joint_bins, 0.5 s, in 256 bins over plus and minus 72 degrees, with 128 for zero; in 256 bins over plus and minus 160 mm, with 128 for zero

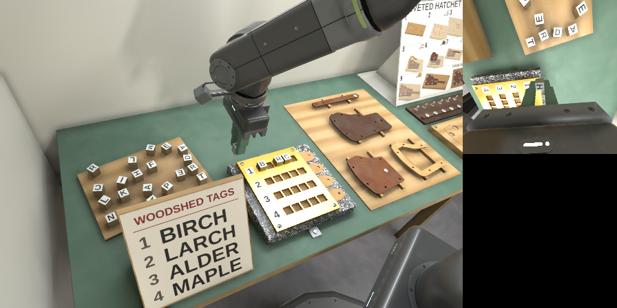R joints -7 41 92 0 47 -55, 541 -6 91, 1 1 -100, 88 -47 0, 17. Torso joints 481. Base. Camera 300 381 554, 37 -57 -74, -76 -64 10

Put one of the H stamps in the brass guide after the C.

150 120 150 128 114 101 0 128 128 128 128
